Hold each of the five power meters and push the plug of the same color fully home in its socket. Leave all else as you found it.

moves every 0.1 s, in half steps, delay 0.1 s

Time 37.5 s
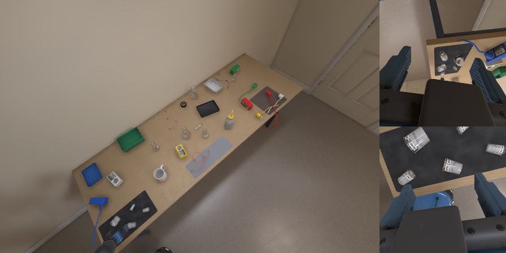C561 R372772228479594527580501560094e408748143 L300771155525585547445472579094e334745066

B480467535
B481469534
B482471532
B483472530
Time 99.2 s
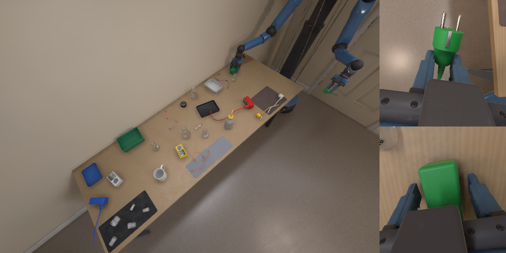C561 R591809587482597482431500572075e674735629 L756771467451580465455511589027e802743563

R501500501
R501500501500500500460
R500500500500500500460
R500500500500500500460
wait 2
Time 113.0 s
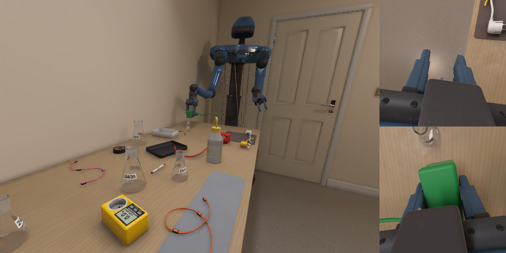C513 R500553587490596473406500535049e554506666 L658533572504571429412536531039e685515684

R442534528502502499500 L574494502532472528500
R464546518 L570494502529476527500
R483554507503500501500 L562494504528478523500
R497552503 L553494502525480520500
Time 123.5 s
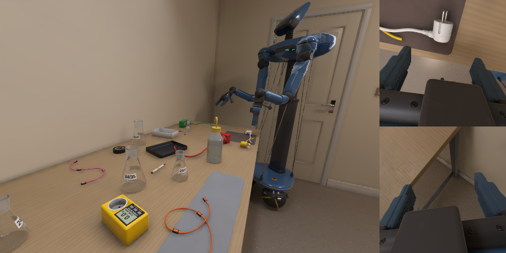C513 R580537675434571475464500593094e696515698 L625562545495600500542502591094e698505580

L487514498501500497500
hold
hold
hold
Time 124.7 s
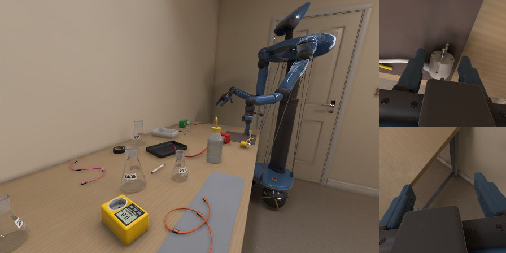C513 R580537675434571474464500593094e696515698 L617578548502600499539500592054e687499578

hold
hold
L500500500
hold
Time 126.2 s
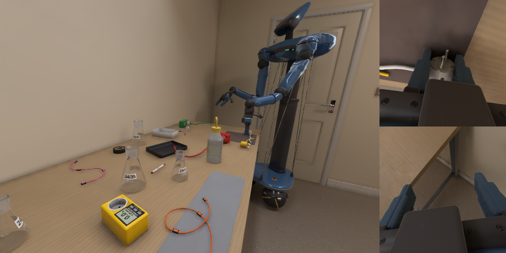C513 R580537675434571474464500593094e696515698 L616580548502600499539500592036e686499578

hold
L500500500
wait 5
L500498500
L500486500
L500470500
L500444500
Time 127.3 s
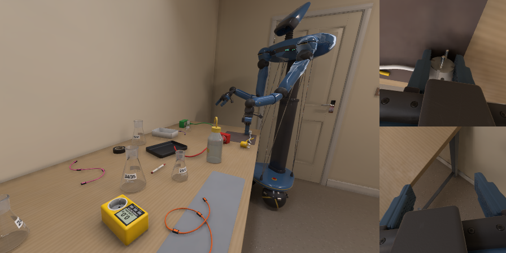C513 R580537675434571474464500593094e696515698 L616578548502600499539500592036e687499578

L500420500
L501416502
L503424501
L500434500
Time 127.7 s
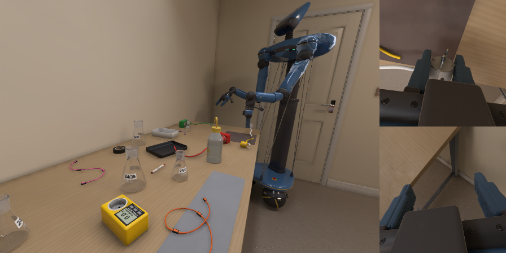C513 R580537675434571474464500593094e696515698 L616561548501600499539500592036e690501579

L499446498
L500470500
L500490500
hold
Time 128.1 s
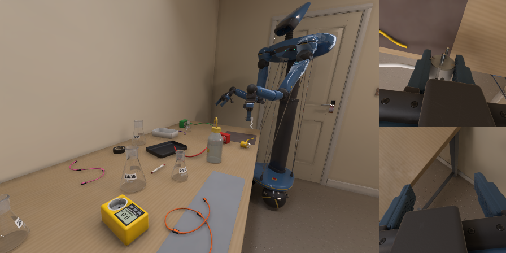C513 R580537675434571474464500593094e696515698 L616552548502600499539500592036e689500579

hold
hold
hold
R505498490490500501473 L490494522504488499500
R511496480480500502500 L479488548508476498500
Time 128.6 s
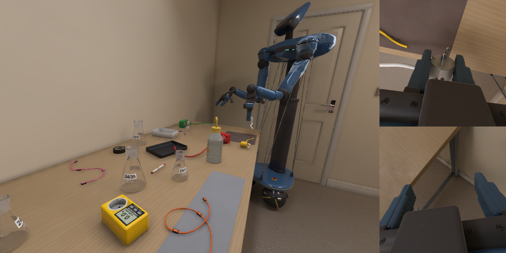C513 R581537674434570472464503593094e697515698 L616552550502600501535499594036e688500579

R514494471470500505500 L468482573510464497500
R518494463464500505500 L460480588513454496500
R519494461460500506500 L456478595516452497500
R519492461460500506500 L456478595516452497500
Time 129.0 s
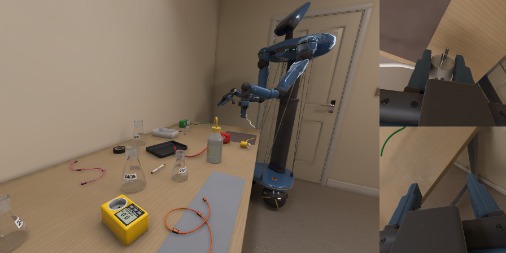C513 R584535667431558456463525590067e703515699 L607548568503599510504489599036e682497583

R519490461460500506500 L456478595518450497500
R521490460460500506500 L456478593518450497500
R522492462460498506500 L456478593516452497500
R520490462460498506500 L454476594516452497500
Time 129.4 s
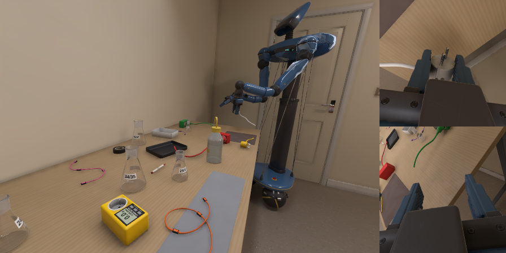C513 R588533658429539441462549578067e709514699 L598543589499597523467478592036e677494588

R520490462460500506500 L454476594516450497500
R520490462460500506500 L454476594516450497500
R520490464460498506500 L456478593516450497500
R518488463462498505500 L455478591516452497500
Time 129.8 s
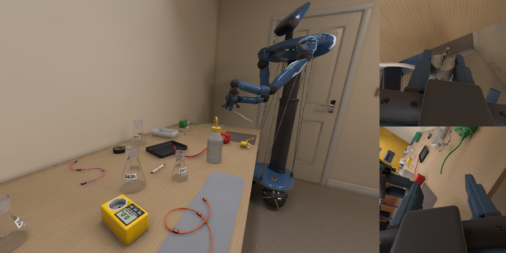C513 R592532650428516432459568560067e713513700 L588538610492594532435470570036e672490595

R507488460466500504500 L457478584514454498500
R495492458471500503500 L460482575514460498500
R484496463482500503500 L470486558510468499500
R481498472 L478488538508478500500
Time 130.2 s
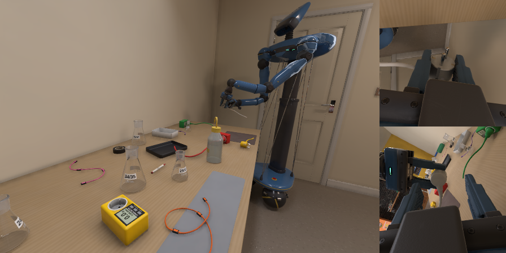C513 R592530641428500431457578546067e710514702 L580535626483591537417467544036e669487601

R487498485 L489494518504488501500
L497498505
hold
hold
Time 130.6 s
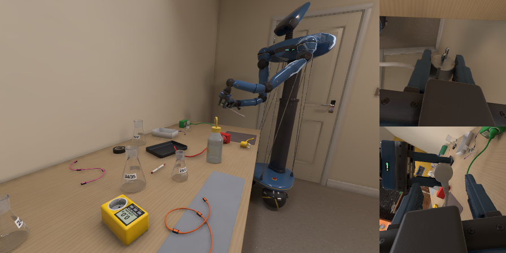C513 R590530639428500431456578545067e708514701 L578534629481591538415466539036e669487602

hold
hold
R491498492502500499485
R482498483504502499500 L500498500
R471500473
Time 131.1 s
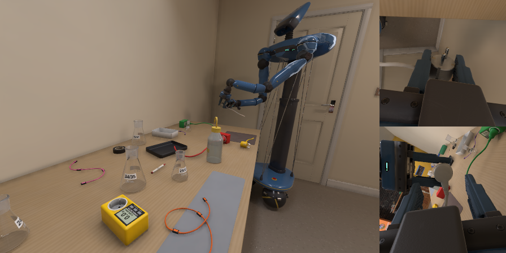C513 R588530638428500431457577546066e706514701 L578534629481591538415466539036e669487602

R467502468501500497500
R473500473502500499500
R483500484
R494500494
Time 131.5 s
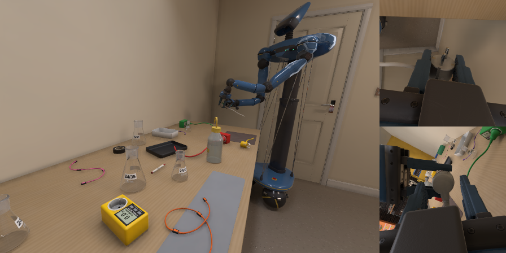C513 R582530632427502431457577547052e699515699 L578534629481591538415466539036e669487602

hold
hold
hold
R500498500500500500460
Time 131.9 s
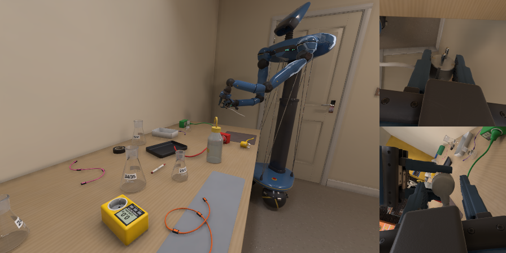C513 R582530632427502431457577547052e699515699 L578534629481591538415466539036e669487602

R500498500500500500460
R500500500500500500460
hold
hold
R500498500500500500462
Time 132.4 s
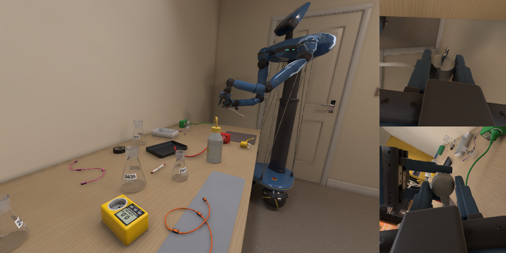C513 R582530632427502431457577548034e698515699 L578534629481591538415466539036e669487602

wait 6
L502500499500500500540
L502500499500500500540
L500500500500500500540
L500500500500500500540
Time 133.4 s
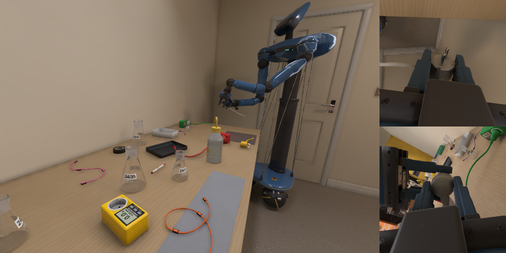C513 R582530632427502431457577548033e698515699 L578534629481591538415466539037e669487601

L500500500500500500540
L500500500500500500537
hold
hold
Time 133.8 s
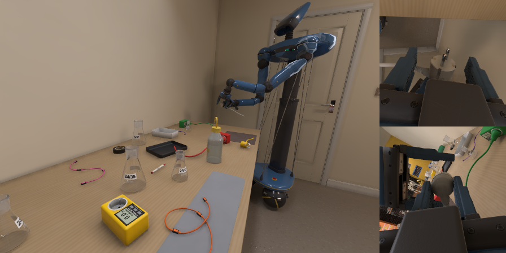C513 R582530632427502432457577548033e698515699 L578534629481591538415466539076e669487601

hold
L503498501
hold
hold
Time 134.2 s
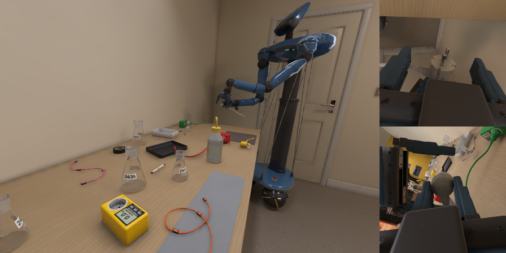C513 R582530632427502431457577548033e698515699 L578534629481591538415466539094e669487602

L500500500
hold
L499496498
L504480492
L508462485
L514446477
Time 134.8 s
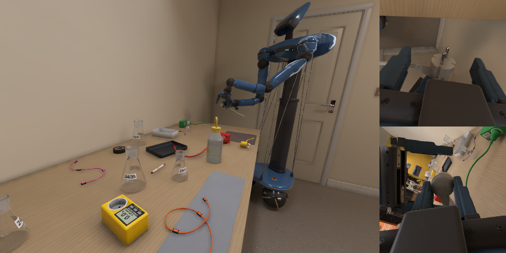C513 R582530632427502431457577548033e698515699 L579531628481591538415466539094e669487601

L515440474
L509460482
hold
hold
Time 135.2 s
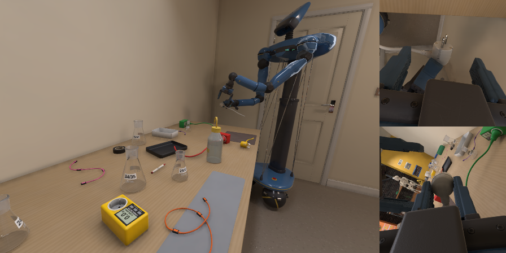C513 R582530632427502431457577548033e698515699 L581521623481590538415466539094e670488599

hold
hold
hold
R513500509506502500500 L509496476493504504500
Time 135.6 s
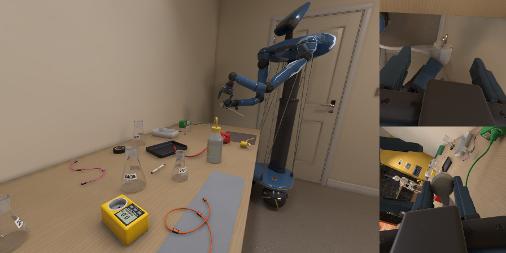C513 R582530632427502431457577548033e698515699 L581522623481591538415466539094e670488599

R527502519513504502500 L520494450485508507500
R540502527520504504500 L532492427478512511500
R546502534525504505500 L537490409473514515500
R549502537526504504500 L539488402472514517500
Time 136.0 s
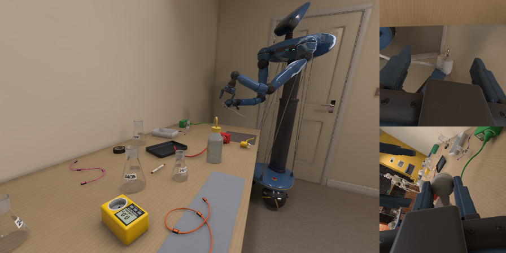C513 R588531637425509434457570558033e708514702 L586520611477593528420466549094e676493596

R551504537528504504500 L538488400472514517500
R549504535528504504500 L538490400471516515500
R549504535526504504500 L539490402471516513500
R549506537526504504500 L537488403469514516500
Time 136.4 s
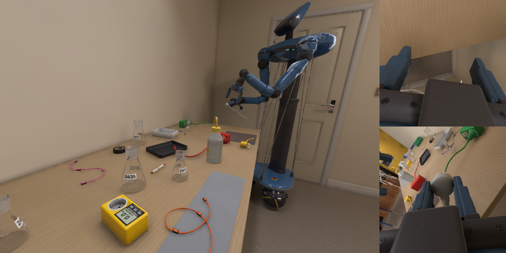C513 R599532645423521439458555572033e721511707 L594518589467594511431468565094e685500591

R549506537528504504500 L537486403469514516500
R549504537528506504500 L538486400471514515500
R549502537526506504500 L538486400471514515500
R548504540526504504500 L537488403471516515500
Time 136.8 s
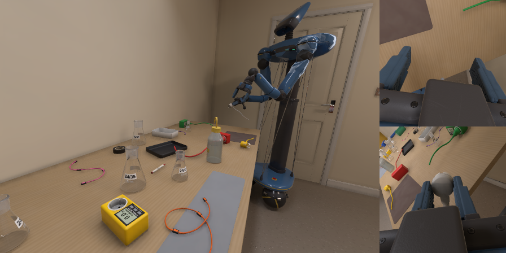C513 R610533653420531448459537584033e733506712 L602515567456590495443476578094e695505586

R548504540528504504500 L536486405469516516500
R549504537528504504500 L537486403469514516500
R547504538526504504500 L538486405471514515500
R545504536525504505500 L534486414473512515500
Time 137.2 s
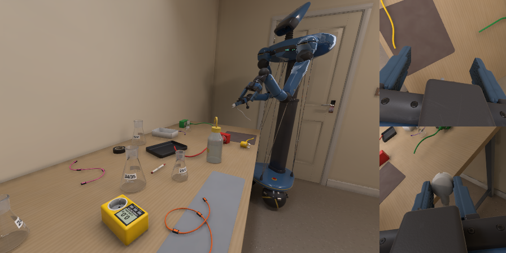C513 R621534661418539457461517590033e742499720 L610512546444581482455488589094e705509583

R540502534523504506500 L529486424477510513500
R529502527518504503500 L523490440482508510500
R519502519513504502500 L516492457486506509500
R510500512 L507496477
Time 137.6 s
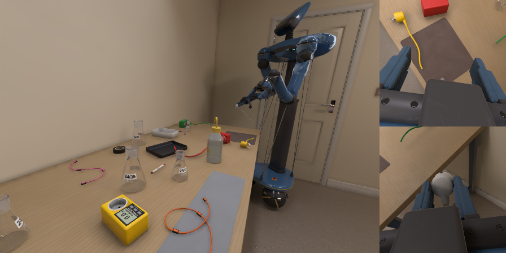C513 R629534667416542466463502593033e745493730 L616509530435572475463499593094e710510582

hold
hold
hold
R500500500
hold
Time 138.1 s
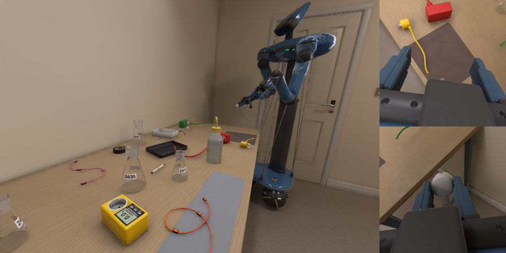C513 R630534668416543467464501593033e745493730 L616509528434571474463500593094e711510581

B500502499
B500505497
B500508495
B500512493
B501516491
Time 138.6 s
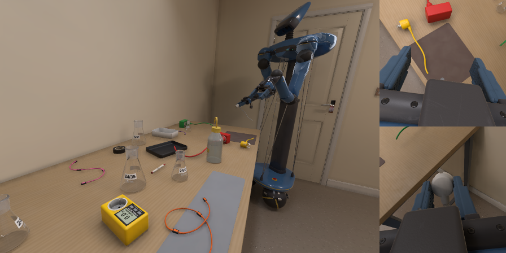C513 R631534667415543468465501594033e747493727 L615509528434571475464500593094e711510579

B501519489
B501522488
B501525486
B501528484
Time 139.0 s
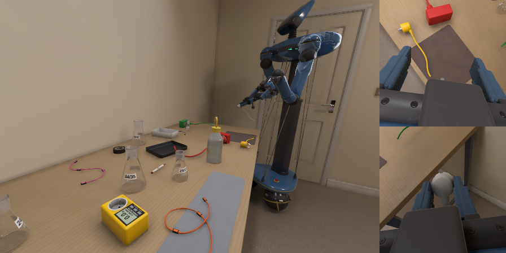C513 R634534662414543471468501595033e753493717 L614509523433571477468500595094e711510570

B501532482
B501535480
B502537479
B502540477
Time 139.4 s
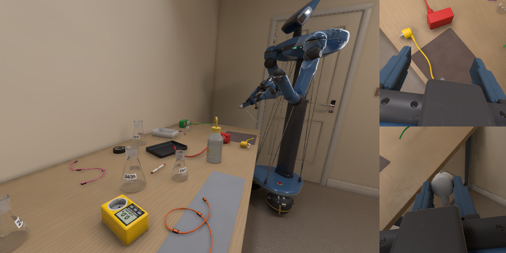C513 R640534654413542476474501596033e761493702 L611509517432571481473500596094e711510558

B502543475
B502545474
B502548473
B502550472
